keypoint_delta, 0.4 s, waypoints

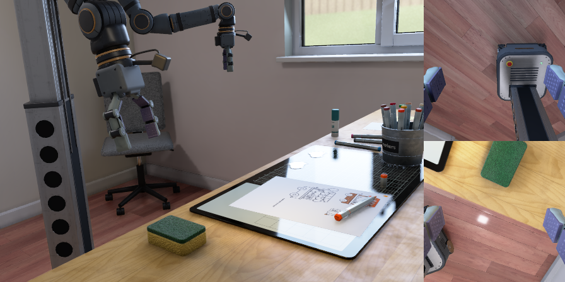R -140 178 720, 22 97 -12, -29 -5 -96, 106. L 59 129 1656, 0 100 0, 9 0 -100, 106. Camera 1109, -1 24 97, 100 6 0

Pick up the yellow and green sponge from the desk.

R509506504585469432491482473 L500500500
